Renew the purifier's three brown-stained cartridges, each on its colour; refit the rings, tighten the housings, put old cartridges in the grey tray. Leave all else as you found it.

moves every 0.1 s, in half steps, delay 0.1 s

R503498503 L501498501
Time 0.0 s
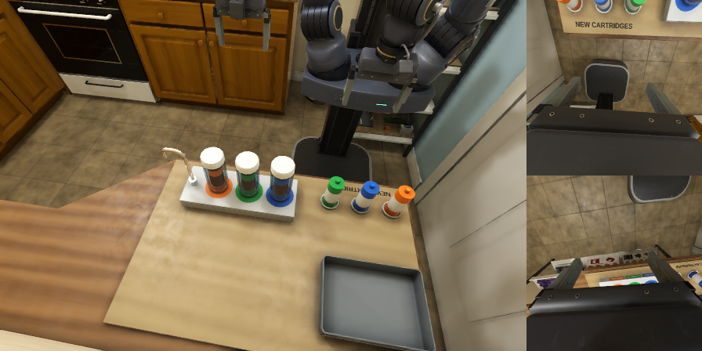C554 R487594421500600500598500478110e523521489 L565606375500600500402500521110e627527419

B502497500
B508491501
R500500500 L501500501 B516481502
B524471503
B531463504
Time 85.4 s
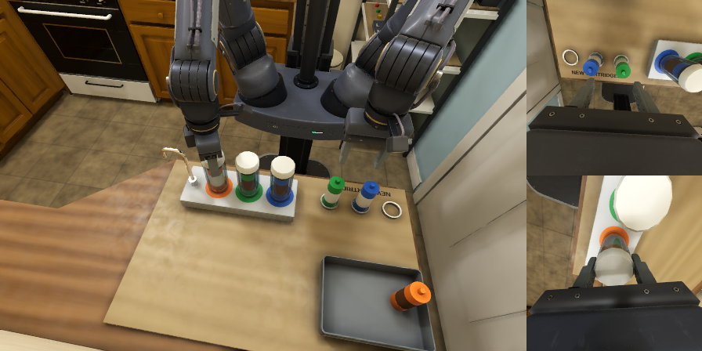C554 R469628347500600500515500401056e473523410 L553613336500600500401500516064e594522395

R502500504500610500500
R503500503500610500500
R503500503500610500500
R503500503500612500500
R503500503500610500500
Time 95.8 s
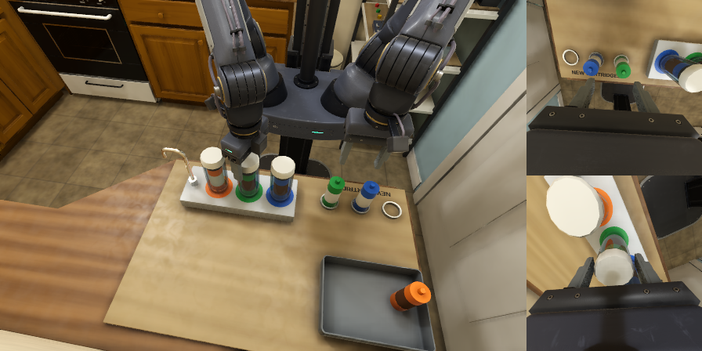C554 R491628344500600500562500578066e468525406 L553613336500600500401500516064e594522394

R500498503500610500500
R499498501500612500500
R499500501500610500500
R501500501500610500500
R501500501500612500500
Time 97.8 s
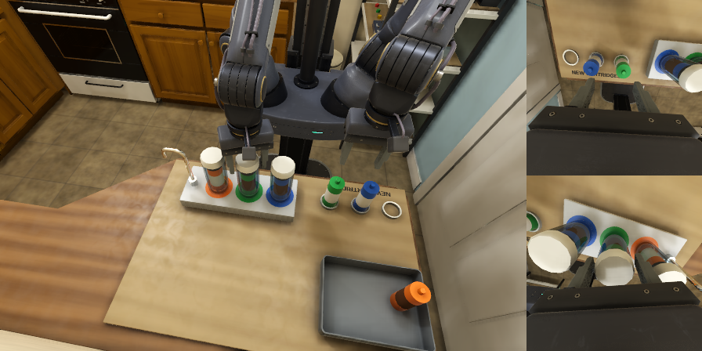C554 R491628344500600500402500482066e506526407 L553613336500600500401500516064e594522394

R499500501499498501460
R499500501499500501460
R500500503500500500460
R500498503500500500460
R500498503500492500490
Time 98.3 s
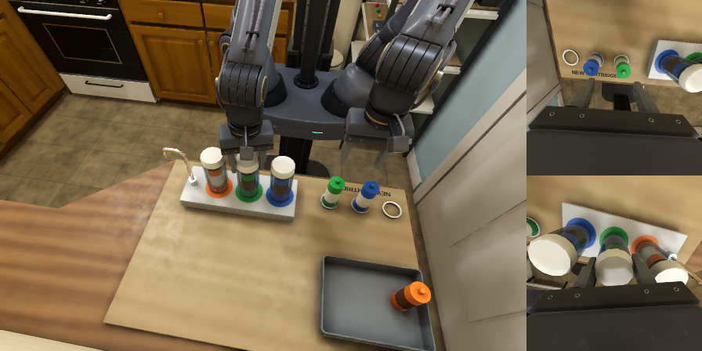C554 R491628344499600500401499484056e506526408 L553613336500600500401500516064e594522394

R500498503500456500490
R500498503500416500490
R500498503500392500500
R500496503501386499500
R500496503501390499500
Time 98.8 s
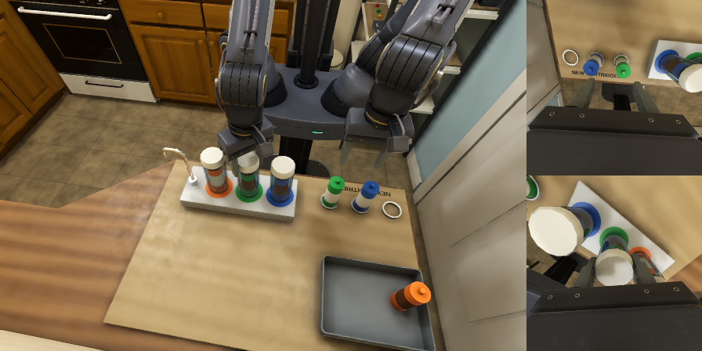C554 R491628344499600500421499438056e500524408 L553613336500600500401500516064e594522394

R500496503501388499500
R500496503501390499500
R500496503501388499500
R500496503500388500500
R500496503500390500500
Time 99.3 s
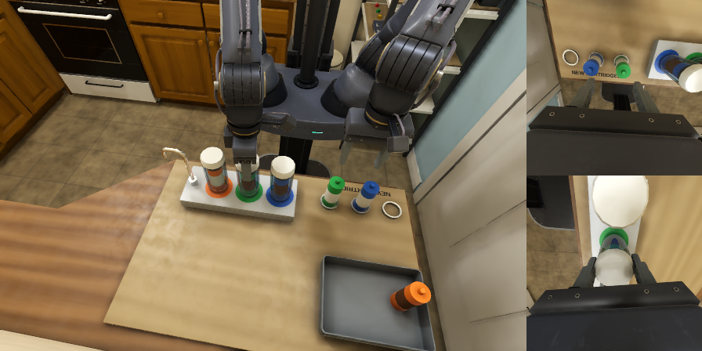C554 R491628344500600499509499400056e487523408 L553613336500600500401500516064e594522395

R500496503501390501500
R500494503501390501500
R500494503501386501500
R500496503501388501500
R500496503501390501500
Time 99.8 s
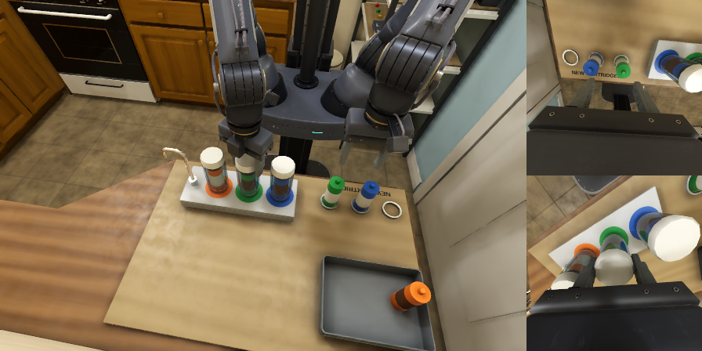C554 R491628344500600499588500453056e478523407 L553613336500600500401500516064e594522395

R500496503501388501500
R500496503501388501500
R500496503501390501500
R500496503500388503500
R501496501499388501500
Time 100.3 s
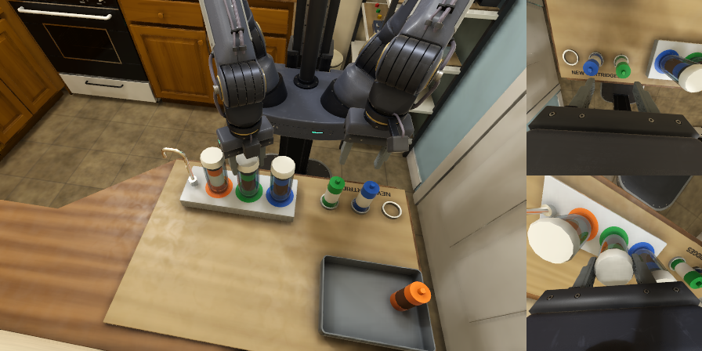C554 R491627344501600500588500548056e470525406 L553613336500600500401500516064e594522395

R501496501499390501500
R501496501499388501500
R501496501499390501500
R501496501499388501500
R501496501499390501500e486504498
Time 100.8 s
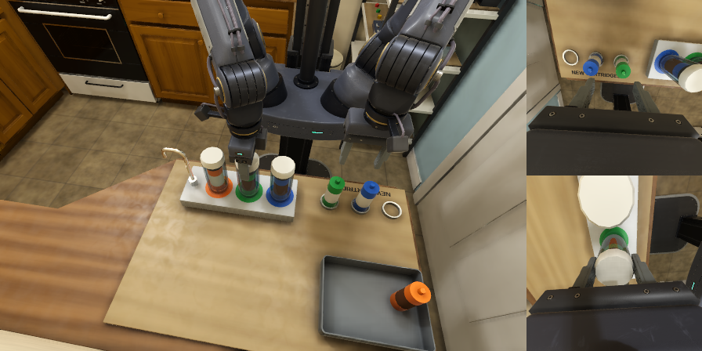C554 R491627344500600500507500600056e464527405 L553613336500600500401500516064e594522395

R501496501499388501500
R501496501499388501500
R500496503497388500500
R500496503499390499500
R501496501499390499500
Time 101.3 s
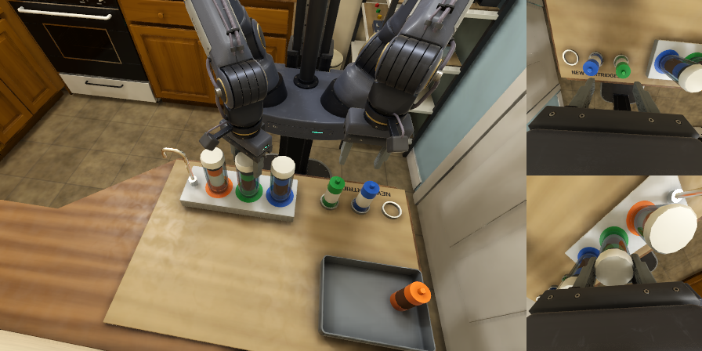C554 R490627344500600500420500560056e459529404 L553613336500600500401500516064e594521394

R501496501499388499500
R501496501499394499500
R501496501499432499500
hold
R501496501499496499500
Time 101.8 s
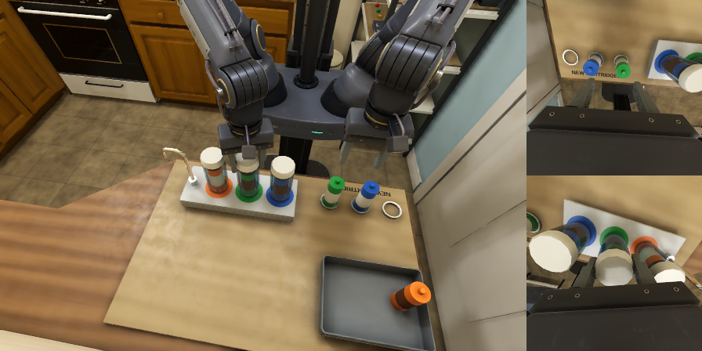C554 R490627344500600500403500477056e454532403 L553613336500600500401500516064e594521395

hold
R501496501499500499511
hold
hold
hold
R500498503500508500500
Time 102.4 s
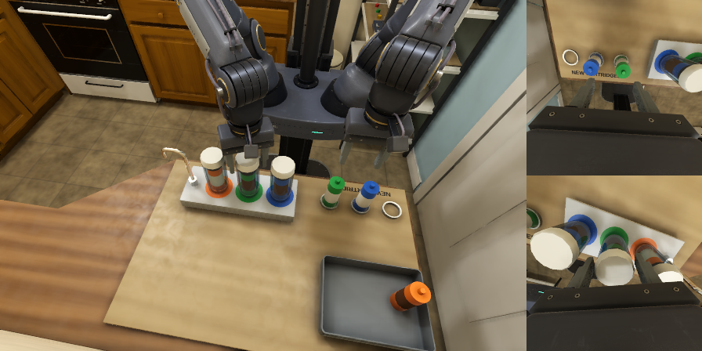C554 R491627344500600500403500475067e454532403 L553613336500600500401500516064e594521394

R500500503500544500500
R500500503500584500500
R500498503500606500500
R500498503500610500500
R500498503500614500500
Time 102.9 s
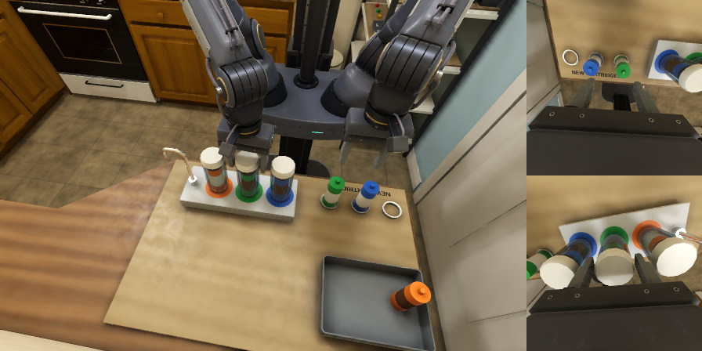C554 R491627344500600500406500534067e456530404 L553613336500600500401500516064e594521394

R500500503500612500500
R500500500500610500500
R500498500500610500500
R500498503500610500500
R500498503499612501500
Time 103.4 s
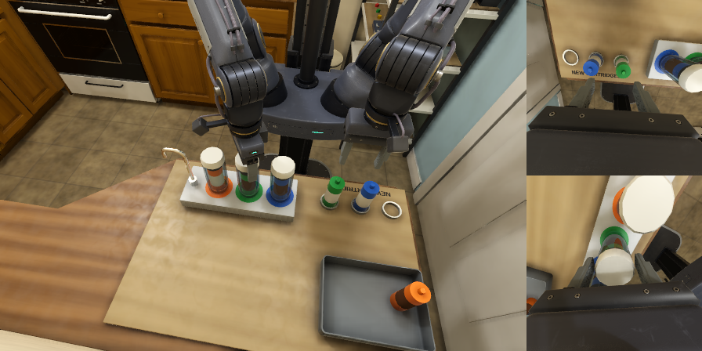C554 R491627344500600500477500597067e462528405 L553613336500600500401500516064e594522394

R500500503500612500500
R501500501500610500500e530492503
R501500501500612500500
R501498501500610500500
R500498503500612500500
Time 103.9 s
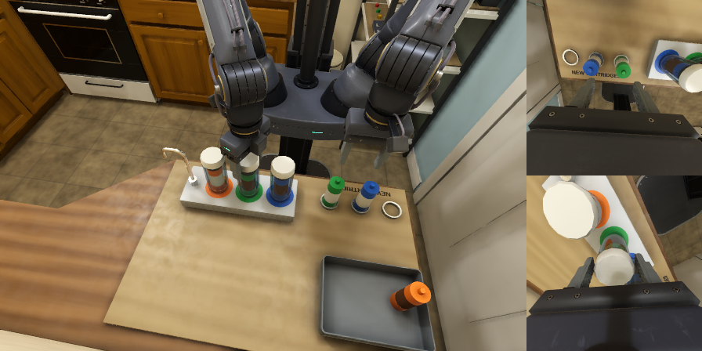C554 R491627344500600500569500572067e469525406 L553613336500600500401500516064e594522394

R500498503500612500500
R500500503500610500500
R499500501500612500500
R500498503500612500500
R501498501500610500500
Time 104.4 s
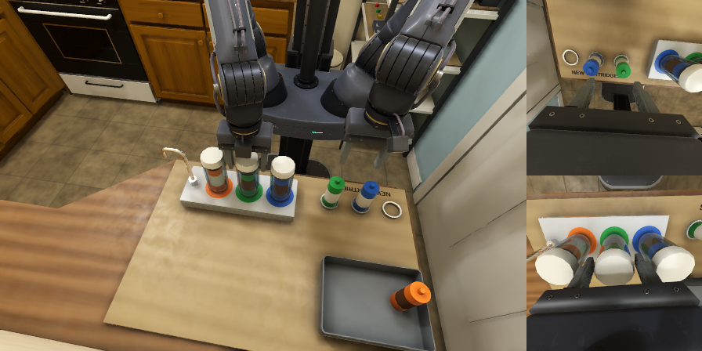C554 R490627344500600500598500481067e475524407 L553613336500600500401500516064e594522394

R501500501500610500500
R499500501500610500500
R500498503500610500500
R500498503499612501500e542496502
R501500501499610501500
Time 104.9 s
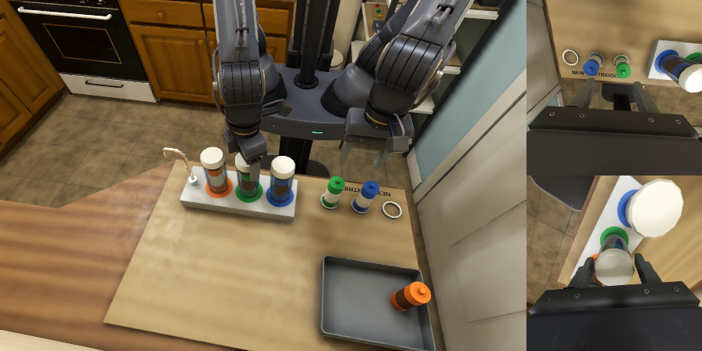C554 R491627344500600500538500407067e483523408 L553613336500600500401500516064e594522394

R501500501500612500500
R500498503500610500500
R499498501500610500500
R500498503500612500500
R500500503500612500500
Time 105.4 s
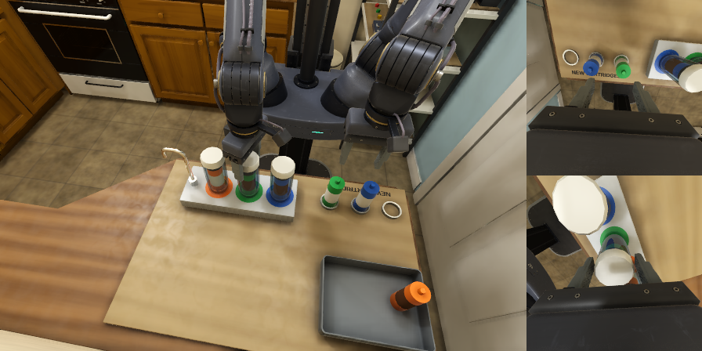C554 R491627344500600500443500418067e494523408 L553613336500600500401500516064e594521394

R500500503499612501500
R499500501499602501500
R501498501500566500500
hold
hold
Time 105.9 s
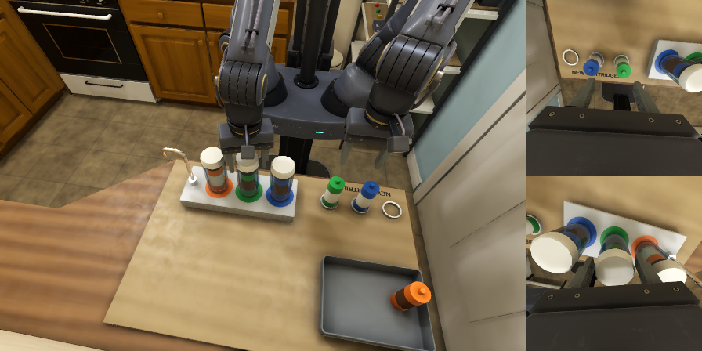C554 R491627344500600500401500484067e505525408 L553613336500600500401500516064e594521394

R497500503500500500460
R499498501500500500460
R499498501499500501460
hold
hold
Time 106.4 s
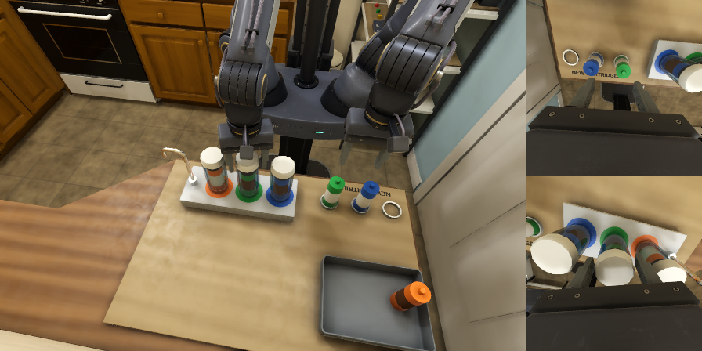C554 R491627344499600500401499484065e505525408 L553613336500600500401500516064e594521394

R500500503499498499460
R500500503499492499490
R500498503501456499490
R500498503501416499490
R500498503500392500500
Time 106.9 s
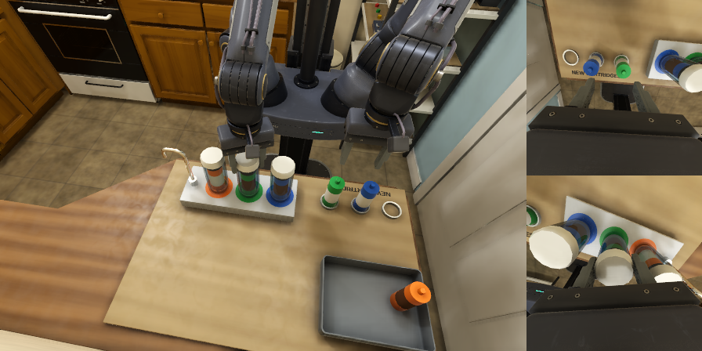C554 R491627344499600500407499464056e504525408 L553613336500600500401500516064e594521394

R500498503500390500500
R500498503501388499500
R500498503501390499500
R500498503500388500500
R500496503500388500500
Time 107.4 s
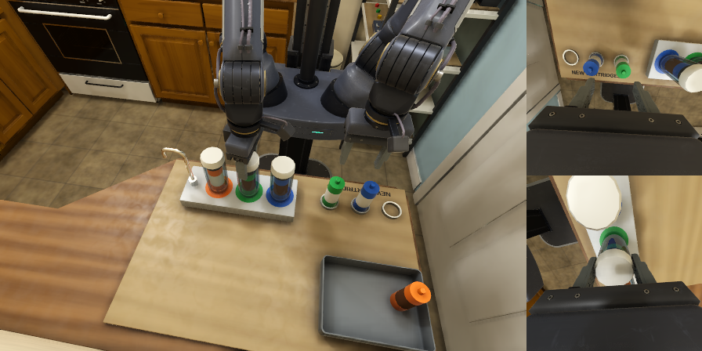C554 R491627344500600499479499402056e491523408 L553613336500600500401500516064e594521394

R500496503500390500500
R500496503500388500500
R500496503501390501500
R499496501501390501500
R499496501501386501500
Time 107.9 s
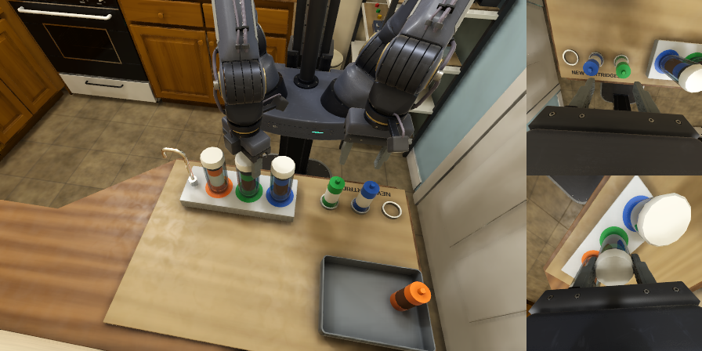C554 R491627344500600499571499429056e481523408 L553613336500600500401500516064e594521394

R499496501501390501500
R499496501501390501500
R501496501501388501500
R501496501501390501500
R501496501500388503500
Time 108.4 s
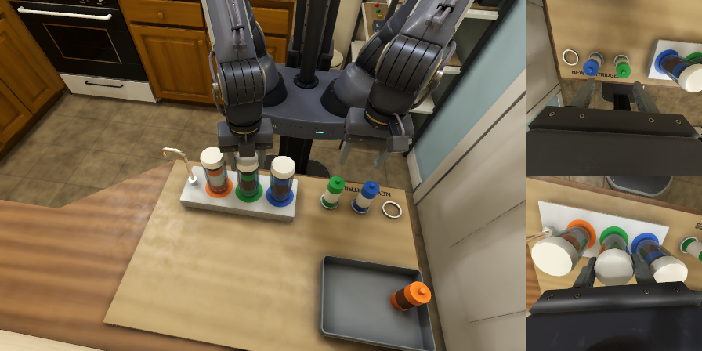C554 R491627344501600500598500521056e473524407 L553613336500600500401500516064e594521394

R501496501499390501500
R501496501499388501500
R501496501499388501500
R501496501499388501500e486506498
R501496501499388501500
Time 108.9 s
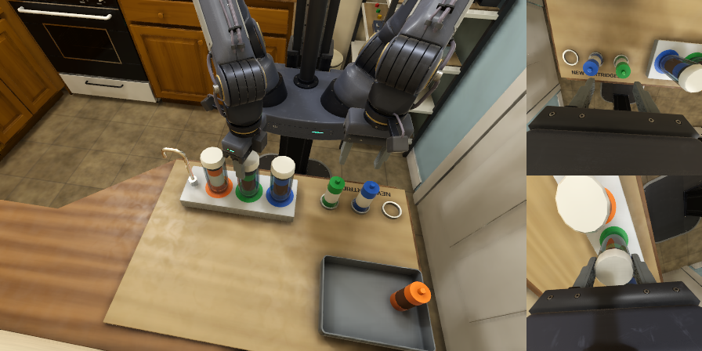C554 R490626344500600500536500593056e466526406 L553613336500600500401500516064e594521394

R501496501499390501500
R501496501499388501500
R501496501499390501500
R501496501497390500500
R501496501499390499500
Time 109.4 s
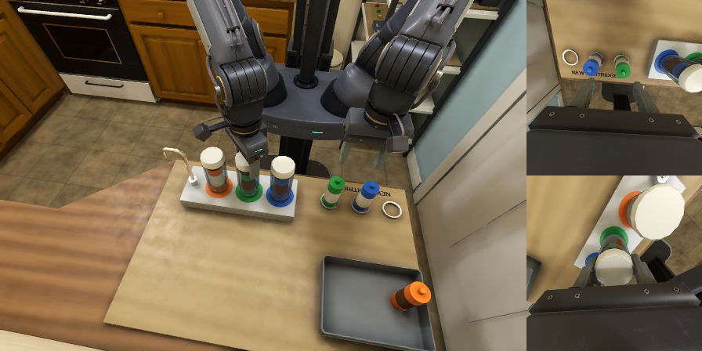C554 R490626344500600501441500581056e461528405 L553613336500600500401500516064e594522395

R501496501499388499500
R501496501499390499500
R500496503499390499500
R500496503499398499500
R500494503499432499500
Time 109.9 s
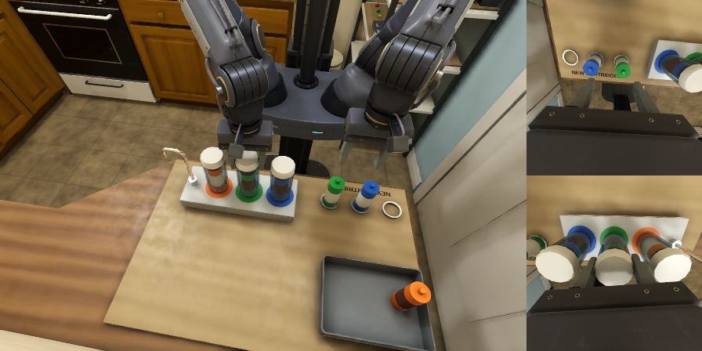C554 R490626344500600500400500495056e456531404 L553613336500600500401500516064e594522395

R500494503500474500500
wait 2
R501498501
hold
R500496503
R500484503
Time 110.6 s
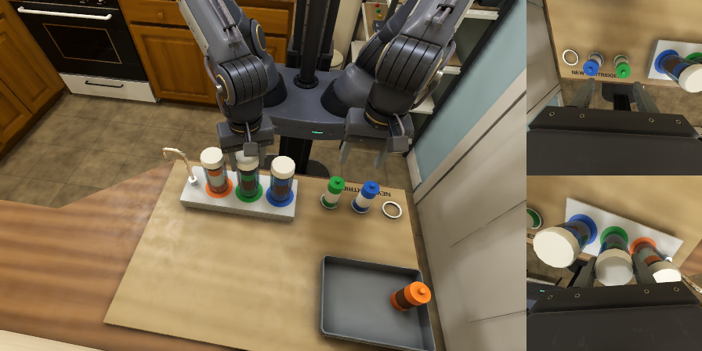C554 R491625344500600500403500475056e454531404 L553613336500600500401500516064e594522394

R500468503
R501444501
R501422501
R501406501
R501396501
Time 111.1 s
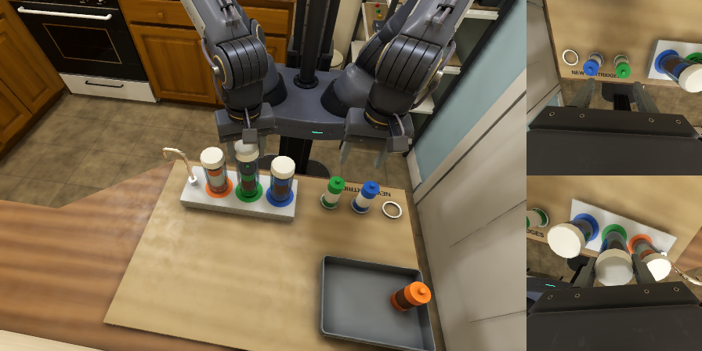C554 R491615344500600500403500476056e454529408 L553613336500600500401500516064e594522394

R500398503
R497408503
R483430500500504500500
R462448500500512500500 L496498502
R431470498500522500500 L472498506
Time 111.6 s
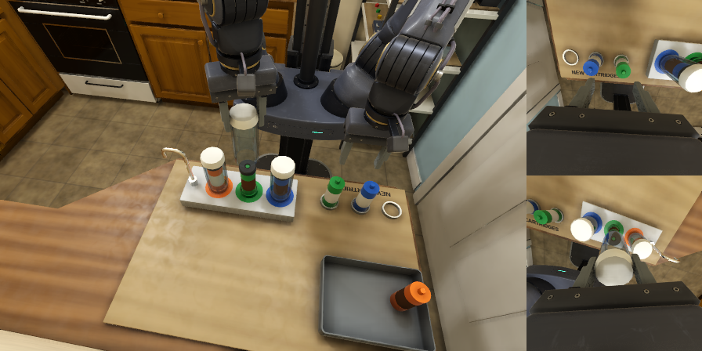C554 R489591344500600500403500476056e455526414 L553613336500600500401500516064e594522394

R408486496500530500500 L441500510
R395496495500534500500 L410500514
R392500495500534500500 L393500514
R394500496500532500500 L387500517
R392500495499534501500 L383500519
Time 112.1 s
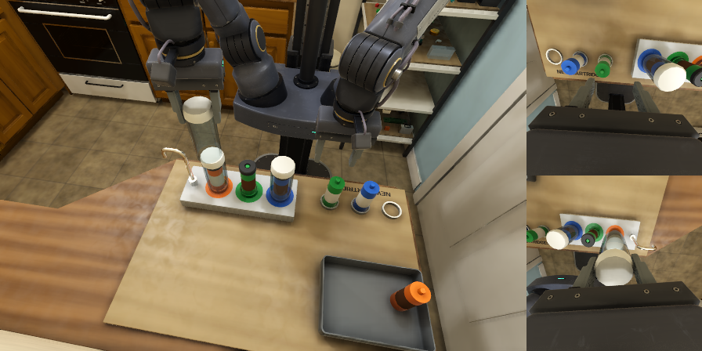C554 R467588342501600500400501501056e452526419 L536613338500600500401500516064e585523390

R397500496500534503500 L384500518
R402500496501532501500 L386500516
R421498497500526500500 L389500516
R442498497499518501500 L392500516
R469498501499510501500 L408500515
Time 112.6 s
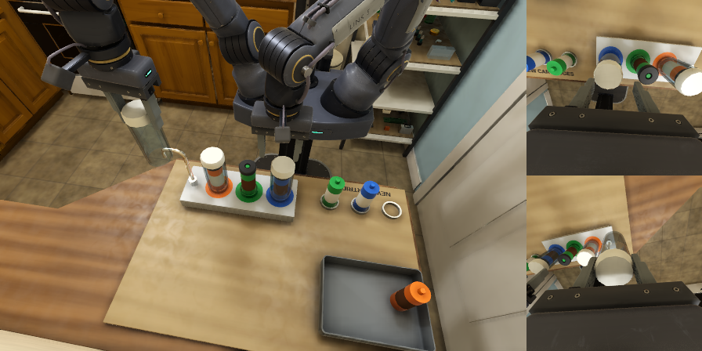C554 R441588340501600500404500529056e448528419 L506614342500600500401500515064e566527385

L434500512
L468498505
L490498502
hold
hold
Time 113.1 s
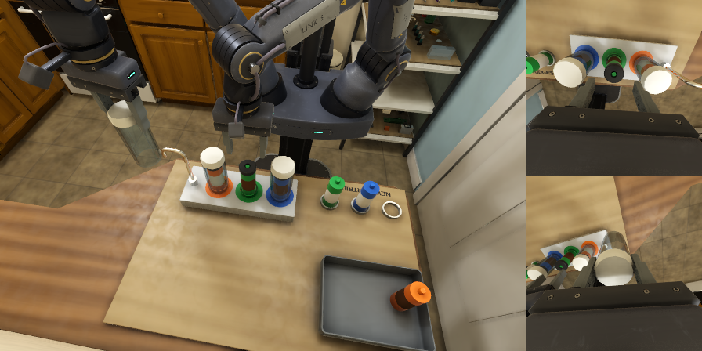C554 R436588340500600500406500534056e447528418 L490614344500600500401500516064e554532384

hold
hold
hold
R504496501 L504498501
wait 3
L501522501
L501544501500502500500
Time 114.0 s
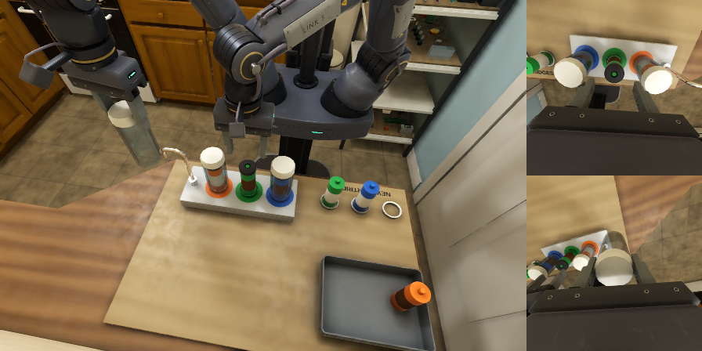C554 R437588340500600500406500534056e447528418 L490614344500600500401500516064e555532384

L504556501
L504554501
L504542501
L501526501
L501512501
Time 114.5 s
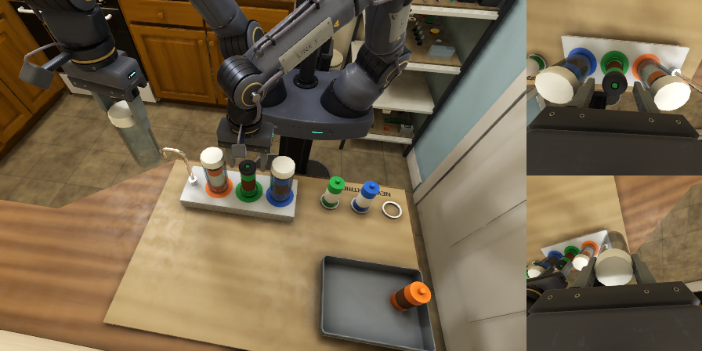C554 R437588340500600500406500534056e447528418 L491627344500600500401500516064e552535381

hold
hold
L501498501500500500460
L501498501500500500460
L501498501500500500460
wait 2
L503498503500500500460
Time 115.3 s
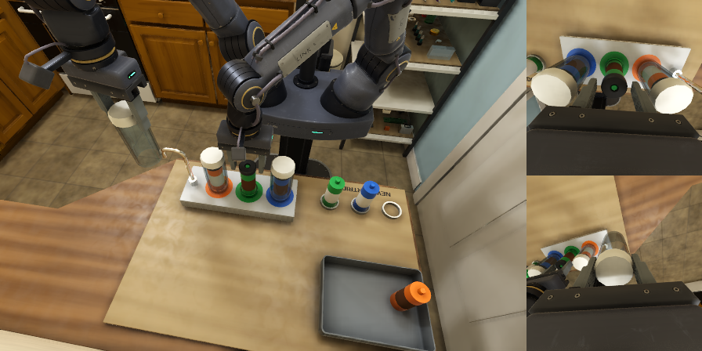C554 R437588340500600500406500534056e447528418 L490628344500600500401500516050e551535381

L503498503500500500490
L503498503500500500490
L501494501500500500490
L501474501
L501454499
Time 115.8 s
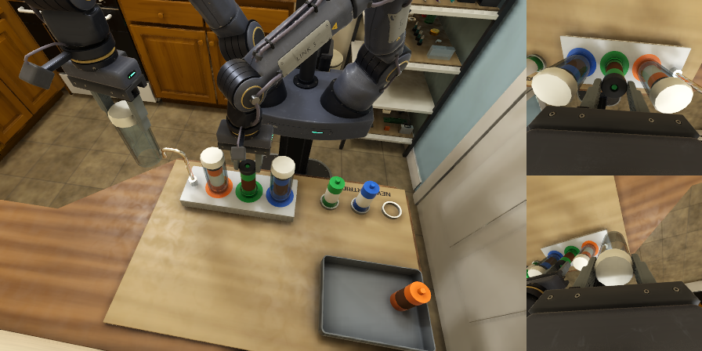C554 R437588340500600500406500534056e447528418 L490627344500600500401500516042e551535381

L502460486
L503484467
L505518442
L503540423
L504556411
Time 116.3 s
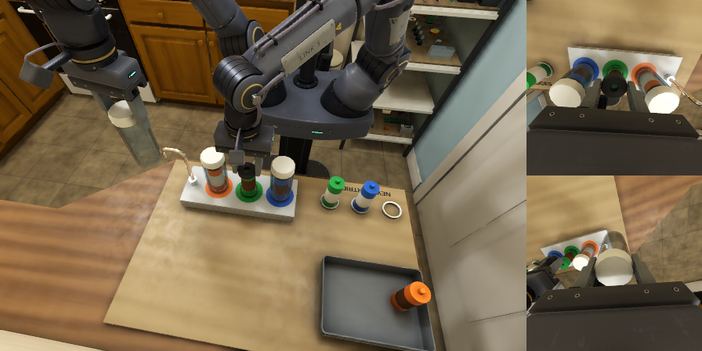C554 R437588340500600500406500534056e447528418 L491624335501600501401500516042e551536378

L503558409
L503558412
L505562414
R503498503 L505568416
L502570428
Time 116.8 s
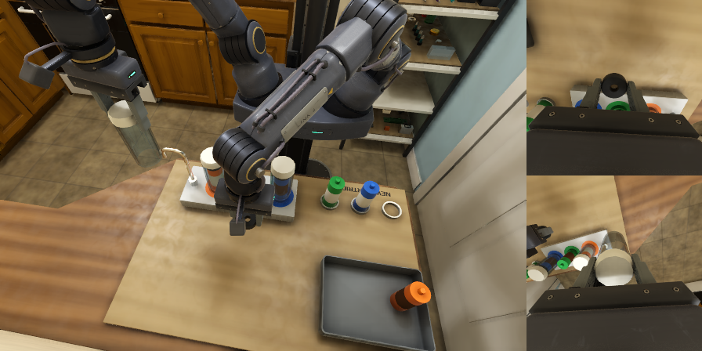C554 R437588340500600500406500534056e447528418 L491640312501600501401501516042e545554364

L503566450
L503554473
L501528490
hold
L501498501499500501500
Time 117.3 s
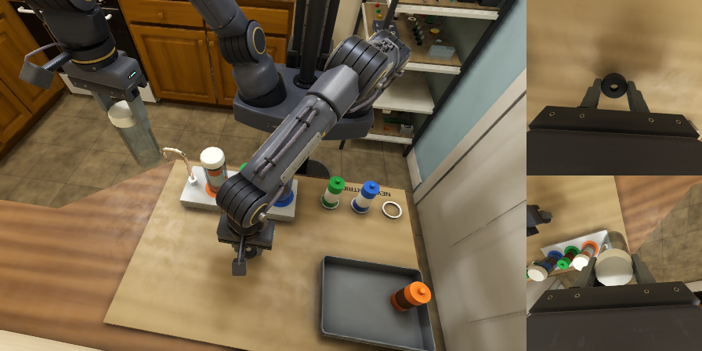C554 R437588340500600500406500534056e447528419 L491653302500600500401500516042e542569357

hold
hold
L502514504
L502530504
L503536503
